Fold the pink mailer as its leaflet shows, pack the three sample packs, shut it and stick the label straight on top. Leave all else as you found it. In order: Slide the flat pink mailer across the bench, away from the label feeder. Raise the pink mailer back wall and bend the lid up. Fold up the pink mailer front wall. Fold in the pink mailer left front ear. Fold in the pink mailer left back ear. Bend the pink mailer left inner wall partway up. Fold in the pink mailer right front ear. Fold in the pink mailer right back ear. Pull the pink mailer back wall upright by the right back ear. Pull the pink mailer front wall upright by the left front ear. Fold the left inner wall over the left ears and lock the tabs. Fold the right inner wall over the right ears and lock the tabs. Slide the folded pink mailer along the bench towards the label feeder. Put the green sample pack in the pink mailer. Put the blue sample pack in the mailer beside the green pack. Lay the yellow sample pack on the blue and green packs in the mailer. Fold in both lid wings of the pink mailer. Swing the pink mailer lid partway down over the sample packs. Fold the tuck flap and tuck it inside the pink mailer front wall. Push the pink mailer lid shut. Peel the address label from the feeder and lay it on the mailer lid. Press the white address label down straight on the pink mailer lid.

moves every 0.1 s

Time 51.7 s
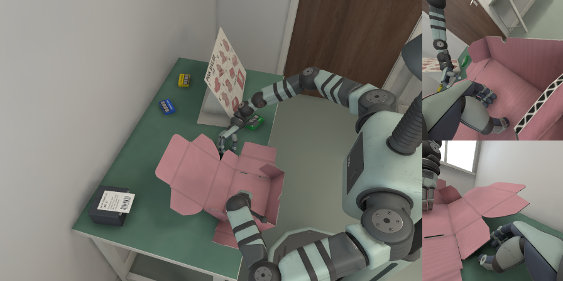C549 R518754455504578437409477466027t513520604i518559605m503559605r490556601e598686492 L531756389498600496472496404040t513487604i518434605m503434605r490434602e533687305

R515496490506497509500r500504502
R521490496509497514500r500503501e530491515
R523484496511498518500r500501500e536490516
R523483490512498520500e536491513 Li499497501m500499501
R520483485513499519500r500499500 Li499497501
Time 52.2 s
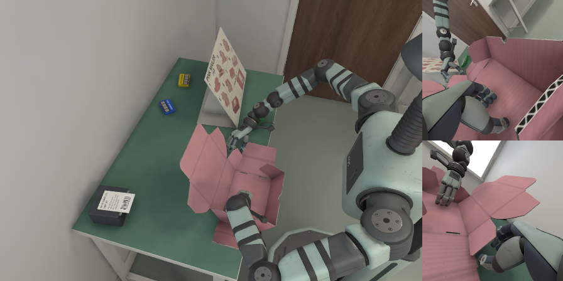C549 R528749452482586452419459457026t513520604i518559605m503559605r489560602e612681499 L531756389499600496472496404040t513487604i517434605m503434605r490434602e533687305

R515485480512499516500
R510488478512499512500 Li499497501
R506491475511500508500
R505493472511500506500
R503496471509500504500i500501501
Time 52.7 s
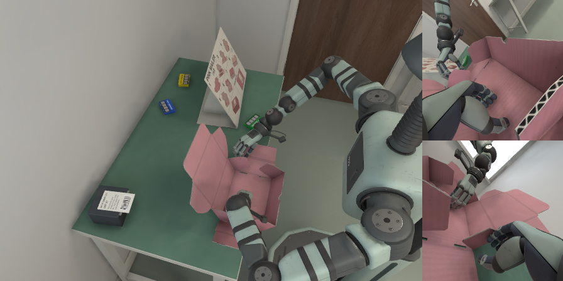C549 R532743440466589471427455448026t513520604i518558605m503559605r490559602e618679501 L531756389499600496472496404040t513487604i517434606m503434605r490434602e533687305

R500498472508501501500
R494502473507503497500
R489505473505505494500 Li500497500
R486507477504506493500 Lm501499500
R487508483503505493500e474508489
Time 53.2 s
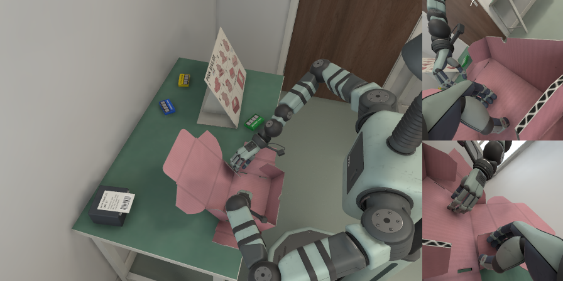C549 R528746428471594482420466450026t513520604i517558606m503559605r490559602e607680498 L531756389499600496472496404040t513487604i518434605m504434605r490434602e533687306

R488509488503504495500i500500499e479508490
R490511491502503496500e482506491
R492510493502502497500 Lm500500501
R494509495
R496505497501501499500
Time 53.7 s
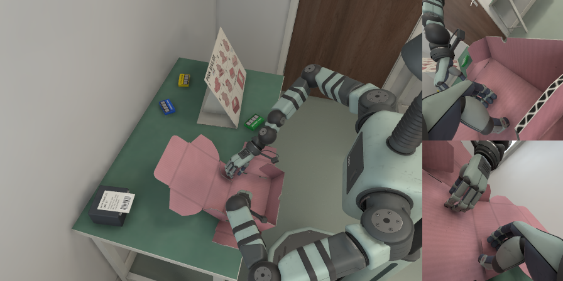C549 R524750424476596486417472452026t513520604i518558605m503559605r490559602e599683493 L531756389499600496472496404040t513487604i518434605m504434605r490434602e533687305

hold
R499498501 Li499498501
R499494503r500501500 Lm499500501
R497484508
R495473513 Li499498500
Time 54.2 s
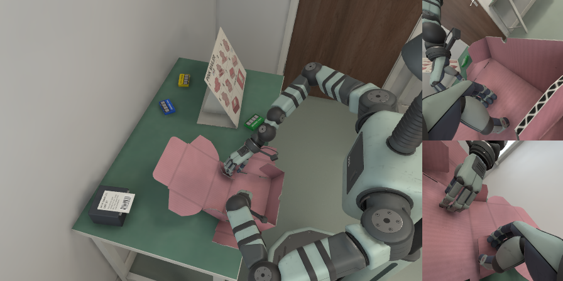C549 R523746427476596487416473452026t513520604i518558605m503559605r490559602e599681494 L531756389499600496472496404040t513487604i517434606m503434605r490434602e533687305

R490466516
R487465515
R487469514
R491475511
R496486506
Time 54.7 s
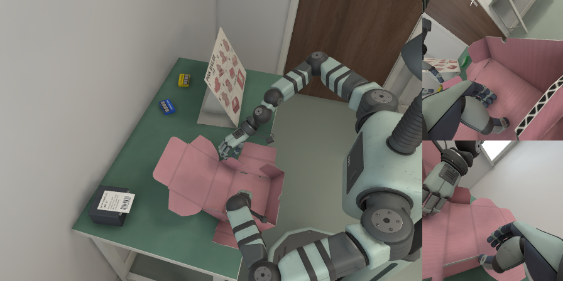C549 R518731434476596487416473452026t513520604i518558605m503559605r490559602e600671496 L531756389498600496472496404040t513487604i517434605m503434605r490434602e533687305

R498494502
hold
Li500498501
hold
Lm500499501
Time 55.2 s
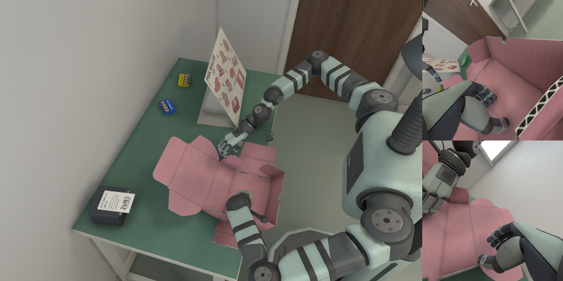C549 R517730434476596487416473452026t513520604i517558605m503559605r490559602e600670496 L531756389498600496472496404040t513487604i517435605m503435605r490434602e533687305

R500501499
hold
Li500497500
Lm500499500
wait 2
R501499501500493498500 Li500498501
R502498502500486496500e499498500
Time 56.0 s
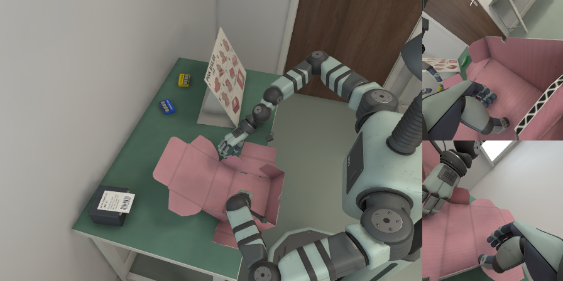C549 R518730434478597486418474449026t513520604i517558605m503559605r490559602e600670496 L531756389498600496472496404040t513487604i518434605m503434605r490434602e533687305

R503497503500480495500 Lm500500501
R504497503500476493500
R504496504500473492500
R505496503500472492500
R506496502500471492500
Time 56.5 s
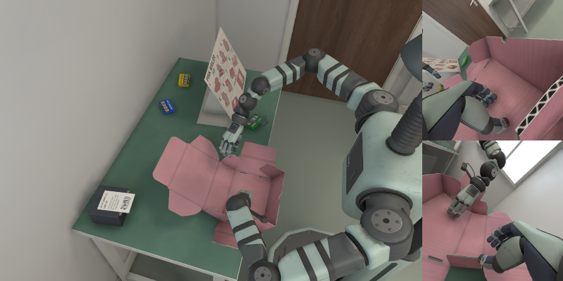C549 R520729436497598481445482419026t513520604i517558605m503559605r490559602e594666493 L531756389499600496472496404040t513487604i518434605m504434605r490434602e533687305

R506497502500471492500
R506497502500473492500
R506497501500476493500
R506497500500480494500
R506498500500485496500
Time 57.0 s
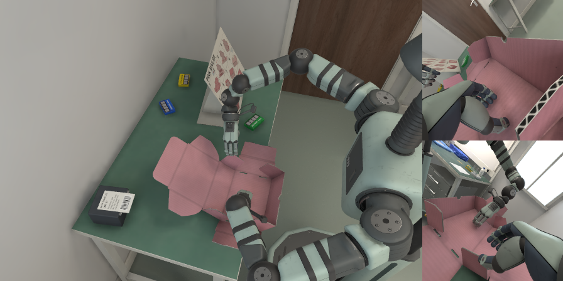C549 R524728438518597484485487402026t513520604i517558605m503559605r490559602e578658481 L531756389499600496472496404040t513487604i518434605m504434605r490434602e533687305

R506500500500491498500
R506504500 Li500498501
R506512498500499499500
R506519497
R506525496
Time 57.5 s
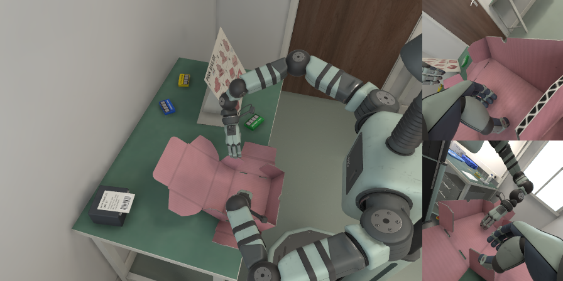C549 R527732437521597486493487401026t513520604i517558605m503559605r490559602e576658479 L531756389498600496472496404040t513487604i518434606m504434605r490434602e533687305

R505526496 Lm499499501
R504523496
R503518497e497515498
R502510498
Lm499500500
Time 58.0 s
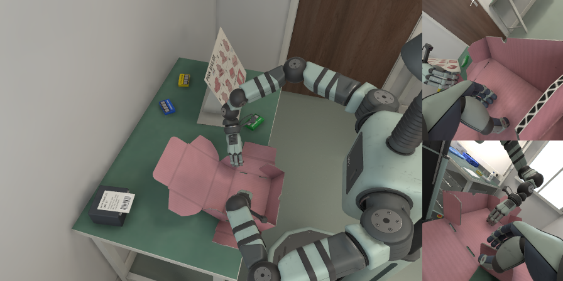C549 R529742436521597486493487401026t513520604i517558605m503559605r490559602e575665478 L531756389499600496472496404040t513487604i518434606m503434606r490434602e533687305

hold
hold
Li500498500
Lm500499500
R500499500
hold
L501509496m501499501
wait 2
Rt500503500i500498500m500497500r500496500
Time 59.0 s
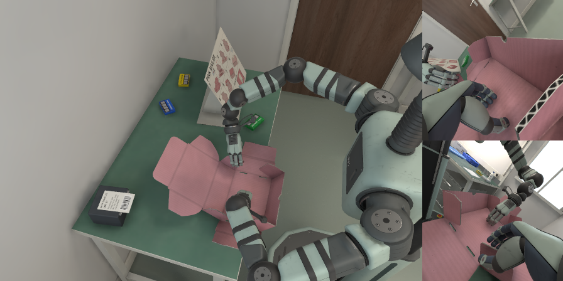C549 R529742436521597486493487401026t513520604i517558605m503559605r490559602e575665479 L531756389499600496472496404040t513487604i518434605m503434605r490434602e533687305

Rt500504500i500496500m500495500r500495500 Li499499501
Rr500495500
Rt500503500i500496500m500495500r500495500
Rt500503500i500496500m500495500r500495500
Rt500503500m500495500r500495500
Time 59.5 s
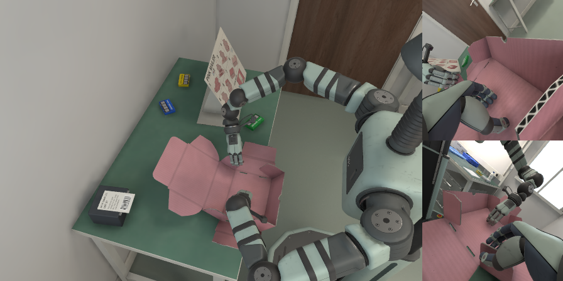C549 R529742436521597486493487401016t513524604i517553605m503552605r490552602e575665479 L531756389499600496472496404040t513487604i518434605m503434605r490434602e533687305

Rt500503500i500496500m500495500r500495500 Li499499500
Rt500503500i500496500m500495500r500495500
Rt500504500i500496500m500495500r500495500
Ri500496500m500495500r500495500
Rt499504500i500496500m500496500r500496500
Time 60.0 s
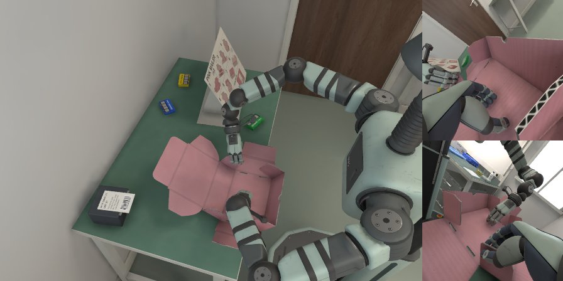C549 R529742436521597486493487401005t513529604i517548605m503545605r490545602e575665479 L531756389498600496472496404040t513487604i518434605m503434605r490434602e533687305

Rt499504500i500496500m500497500
Rt500504500i500496500 Li498499501
Rt501505499i500498499m500498499r500497500
Rt502516493i499492496m501494497r500496500
Rt503526487i499486493m501491495
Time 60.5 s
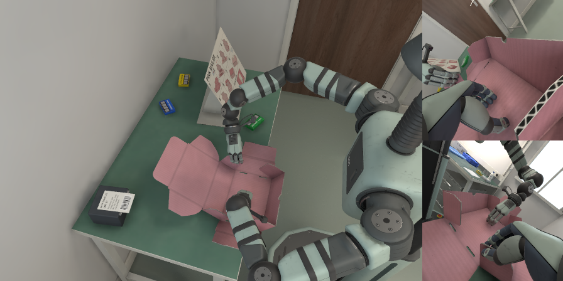C549 R529742436521597486493487401000t513532604i517544605m503543606r489541603e575665479 L531756389499600496472496404040t513487604i517434605m503434605r490434602e533687305

R502501499501500503500t503527485i499485492m501490494r501495497
R505501498503501507500t503527486i500484492m501489494r501494497
R509502497505501512500 Li499499500
R512503496507502516500 Li500499500
R513505495508502519500m502490495
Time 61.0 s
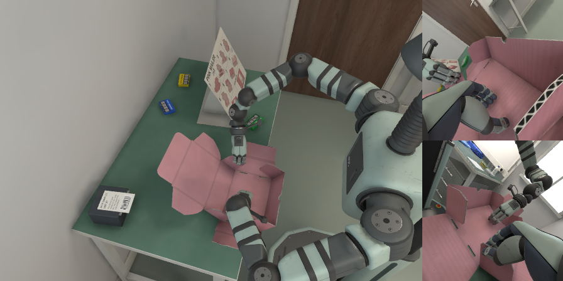C549 R531743434505600492493492401000t513533604i516543604m502542605r489540603e583664486 L531756389499600496472496404040t513487604i517434605m503434605r490434602e533687305

R513506495508502520500
R513507495508503521500
R513509495508503521500
R512511495508503520500
R511512495508503520500e520515510
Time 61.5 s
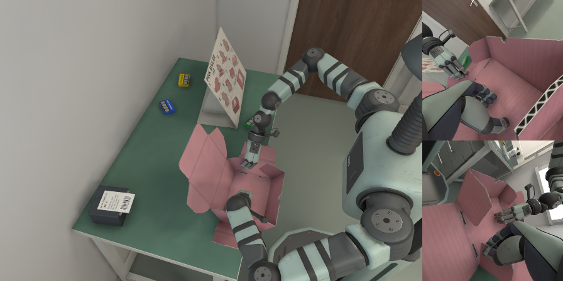C549 R537746432468595507490504401000t513533604i516543604m501541606r489540603e596666494 L531756389498600496472496404040t513487604i517434605m504434605r490434602e533687305

R510511496507503519500 L500506496
R508510498505502515500 L501500495i500499501
R506507498503502510500 L501491496e499496500
Rt503527486i500485493m503490494r502494497 L501479497e498491499
L502464496i500501499m500501499e497484496
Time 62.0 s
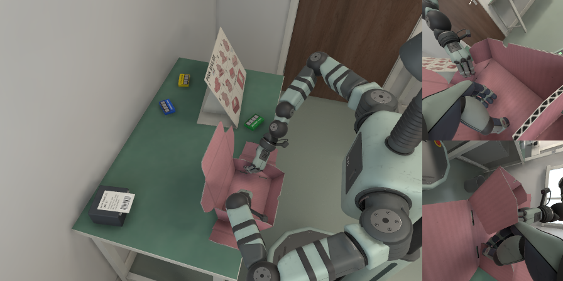C549 R539750431448584515484508402000t513533604i516544605m502541605r489539602e603672497 L531752388498600494472494404041t513487604i517433606m504433606r490434602e532685305

R501501500 L504451493500499501500
L507448488502499502500
L510452482504499503500
L517468471505499504500
L526488459506499504500e529499448
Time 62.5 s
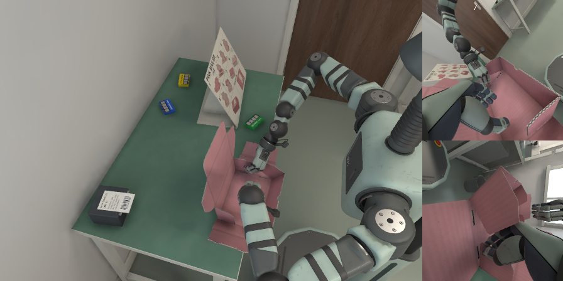C549 R539750431448584515485508402000t514533604i519543605m502541605r489539602e603672497 L535729380494600499474497403040t513487604i517434605m504434605r490434602e535673293

L528503461506499504500
L521511475505499505500
Rt501527485 L512516490503500507500
L507522498502500508500
L505524500502500508500
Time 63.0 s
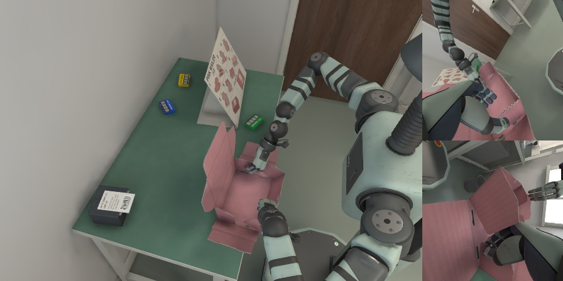C549 R539750431448584515485508402000t514533604i519543605m502541605r489538602e602672497 L544735369483598506475502403040t513487604i517434605m504434605r490434602e547677277

L503522499502500507500
L502516499501500505500
hold
hold
hold
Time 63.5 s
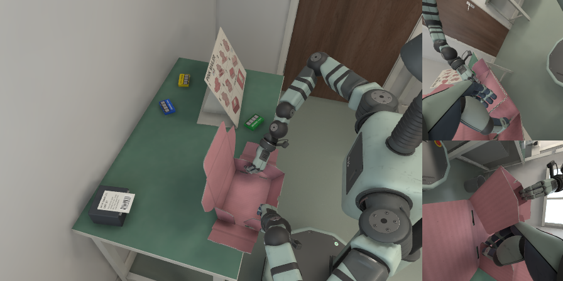C549 R539750431448584515485508402000t514533604i519543605m502541605r489538602e602672497 L545742369476597508475502403040t513487604i517434605m504434605r490434602e549681275

L501500500
hold
Lt500497500i500503500m500503500r500503500
L500499500t500495500i500505500m500505500r500505500
L499499500500501500500
L498500500500502500500t500496500i500504500m500504500r500505500
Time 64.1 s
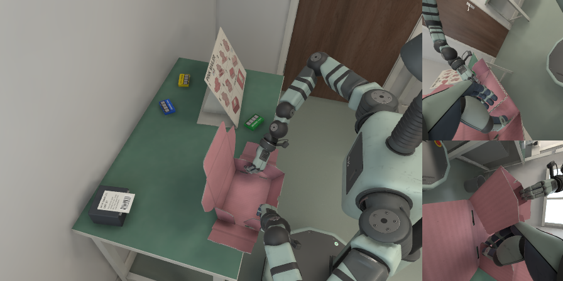C549 R539750431448584515485508402000t514533604i519543605m502541605r489538602e602672497 L544742369476597508474502403032t513483604i517438605m504439605r490438602e549680275

L498500500t500496500i500504500m500504500r500505500
L498500499500501500500t500496500i500504500m500504500r500505500
Rt500527486 L498499499500502500500t500496500i500504500m500504500r500505500
L498499499500502500500t500496500i500504500m500504500r499505500
L498500500t500496500i500504500m500504500r499505500
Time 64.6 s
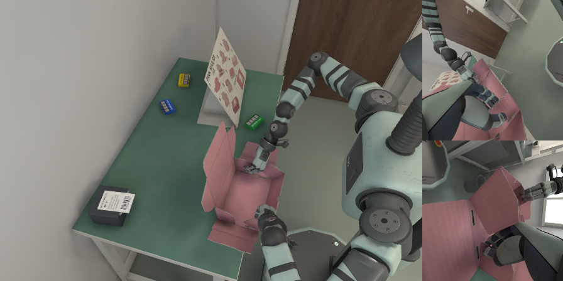C549 R539750431448584515485508402000t513533604i519543605m502541605r489538602e602672497 L543742369476597509471502404020t513478605i517444605m504444605r489446602e549680275

L499500500500501500500t500496500i500504500m500504500r500505500
Lt500496500i500504500m500504500r500505500
Lt500495500i500504500m500504500r500505500
Lt500495500i500504500m500504500r500505500
Lt500495500i500504500m500505500r500505500
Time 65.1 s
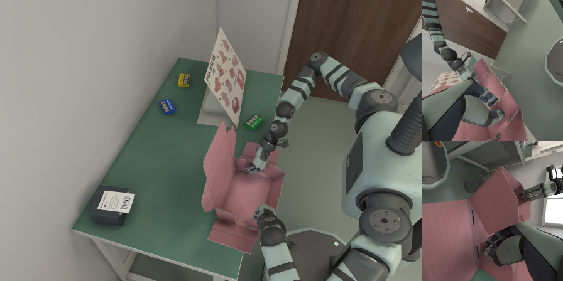C549 R539750431448584515484508402000t513533604i519543605m502541605r489538602e602672497 L543742369477597509471502404008t513471605i517450605m504450605r489453602e549680275

L499500501499501498500t500495500i500504500m500505500r500505500
L498500503497502494500t500495500i500504500m500505500
L496501505494503490500t499495500i500505500m500505500
L494502506493504487500t500500499i500505500e481502524
L493502506492504485500t500493497i500502499m500501499e482504524
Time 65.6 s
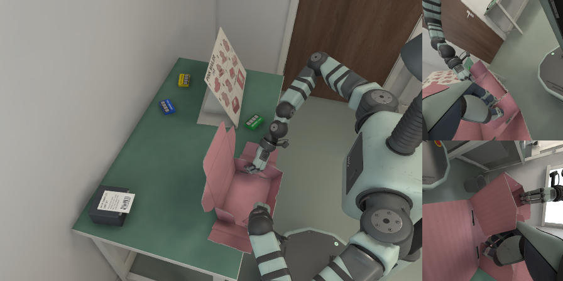C549 R539750431448584515484508402000t513533604i519543605m502541605r489538602e602672497 L541742370492600502466499406001t512470605i517456606m504457605r489457602e543680282

L493503505493503484500t502481492i500507496m500503497r501503499e483503525
R501501500501500502500 L493504505493502483500t504470486i499512493m500506496r501504498
R502504500502500504500 L492505505494501483500t505468484i499513493m500507496r501505498
R503506500502500506500 L493506504495501484500
R503505499501501507500 L495506503496501486500t505470484
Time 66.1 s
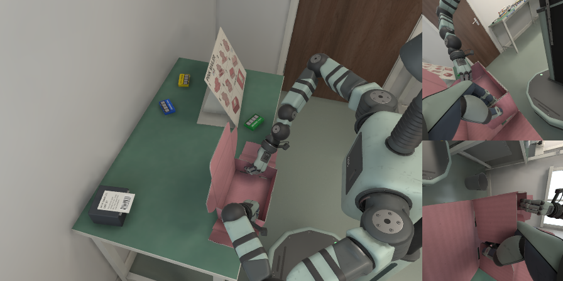C549 R540751430443580517484510402000t513533604i519543605m502541605r489538602e603674497 L537744372521597491462500407000t512467604i517457604m503457604r489457602e535680294

R502505498499503508500 L498505502497500491500r501506497
R501504496497505507500 L501504501498500496500
R501503495495507506500
R500503494495508505500
R501503496496506504500
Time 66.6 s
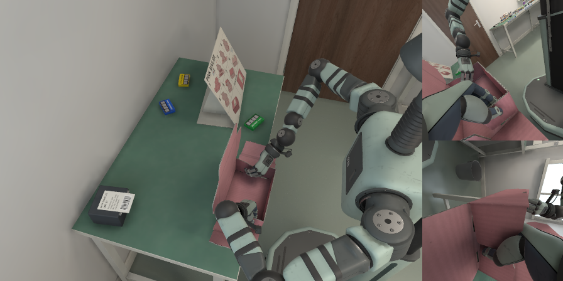C549 R539752428436575519473501404000t513533604i519543605m502541605r489539602e606680497 L536745373527596489462500407000t512467604i517457604m503457604r489457602e533680298

L502502500
R502503500
hold
hold
Rt500527486i498484492m502490494r502494497 L501500500
hold
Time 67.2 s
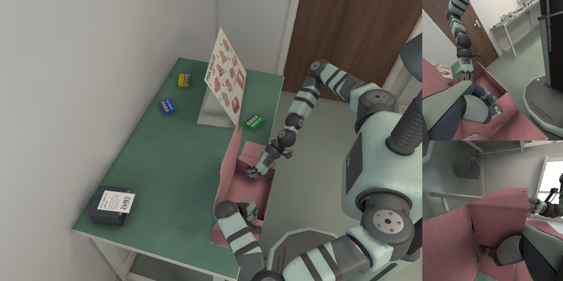C549 R539752428436575519472500404000t513533604i517543605m503541605r489539602e607681497 L536745372527596489462500407000t512466604i517457604m503457604r489457602e533680298

hold
hold
Ri500486492m501490494 L501499500
hold
hold
L501500501
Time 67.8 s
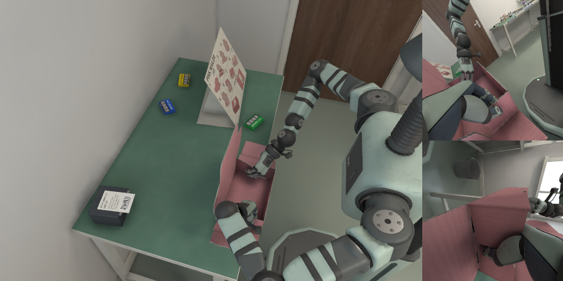C549 R539752428436575519472500404000t513533604i517543604m504541605r490539602e606681497 L536744372527596489462500407000t512466604i517456604m503457604r489457602e534680298

L501499500
hold
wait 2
L502501501t503476489i500511495m501506498r501504498
L502502502t501490497i500504498m500502499r500501499
R502503500 Lt500501500i500499500m500499500r500499500
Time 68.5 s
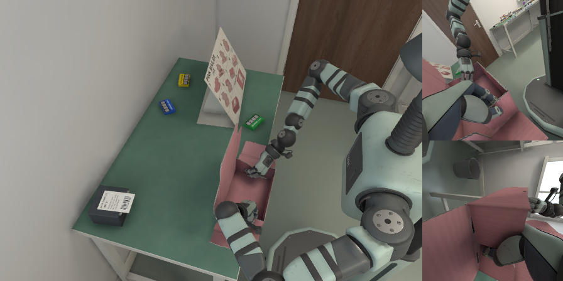C549 R539752428436575519472500404000t513533604i517543604m504541605r490539602e606681497 L537745373527596489462500407000t513467605i517456604m503457605r489457602e534680298

R502503500500500502500 L502499501
L502492500i500499500r500499500
L502485499t500500499i500499500m500499500r500499500
L502480499t500501500i500497500m500497500r500497500
L503479498502499501500t500506499i500492500m500493500r500493500
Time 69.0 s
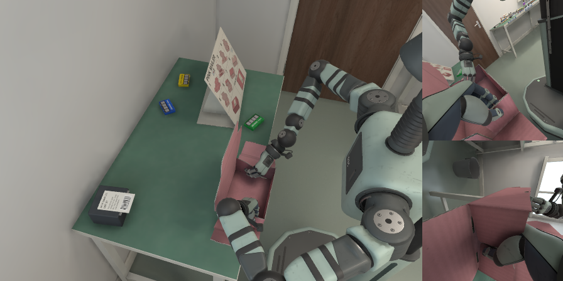C549 R539752428435574519472500404000t513533604i517543604m504541605r490539602e607681497 L537740373527596489462500407003t512469604i517454604m503454604r489455602e533678297

L506482493507495503500t501511499i500489500m500490500r501492500
L510488487513490505500t501512500i500487501m500488501r500489500
L514492480519485507500t500512501i500487501m500487501r500486500
L516494475525482508500t500509501i500490501m500489501r500490500
L517495472528481508500r500491500
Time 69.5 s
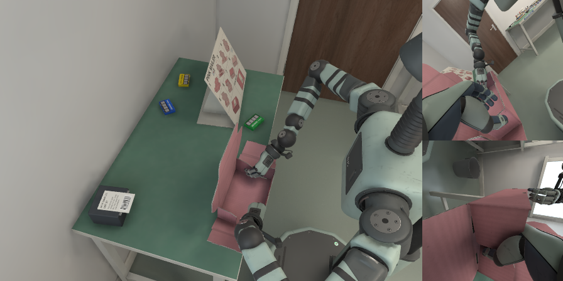C549 R539752428436574519472500404000t513533604i517543604m504541605r490539602e607681497 L542733366517597519480522405034t513484605i517436605m503438606r489439602e551678273

L517498471528481507500
L516505470527483505500
L513513469526484503500
R502503500500500500500 L511524467526485502500m501500500
L510533464525487502500
